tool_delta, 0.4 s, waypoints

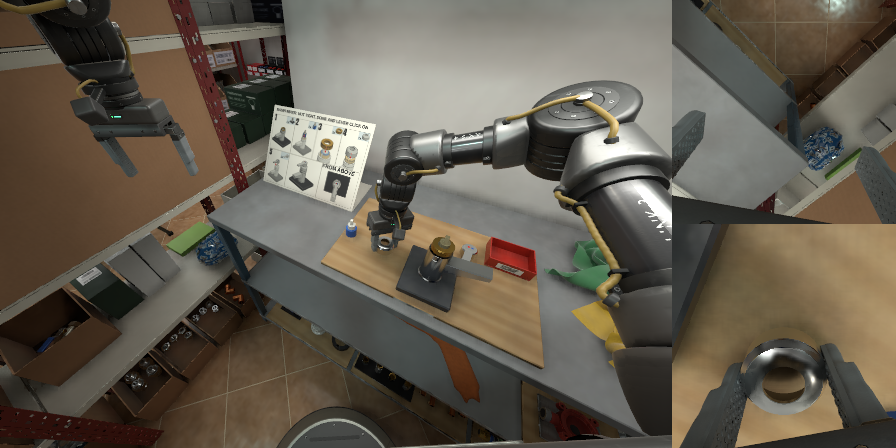R 142 501 431, 0 100 0, -97 0 -23, 53. L -346 232 396, 0 100 0, -100 0 -4, 110. Base. Camera 541, 0 70 72, 100 0 0

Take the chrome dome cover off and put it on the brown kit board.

R500500511500500500490 L500500500 B500500500
